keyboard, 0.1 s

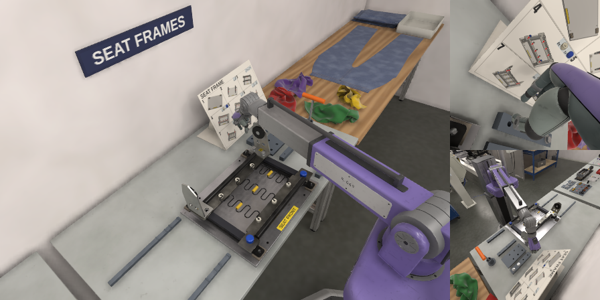R 48 897 1115, 27 96 6, -60 13 79, 9, tips 15 28 122, 15 67 123, 6 36 87, -9 32 78, -18 32 70. Base. Camera 999, -3 68 74, 100 4 0

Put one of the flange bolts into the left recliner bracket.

> d20 f4 w17 k2 e4 j6
